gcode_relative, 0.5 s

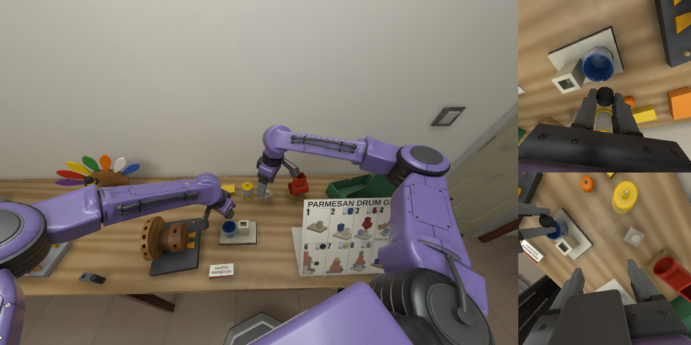R 507 -218 1048, 2 14 -99, 64 -77 -9, 72. L 505 -56 964, 15 -20 -97, 79 61 0, 27. Base. Camera 125 -31 1547, 65 -27 -71, -38 -92 0

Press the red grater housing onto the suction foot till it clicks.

T1 G91 G1 X20.4 Y-114.8 Z12.9 A-4.6 B1.1 C-29.1 S72.4
T2 G91 G1 X23.0 Y-61.9 Z-62.1 A0.0 B0.0 C0.0 S22.8
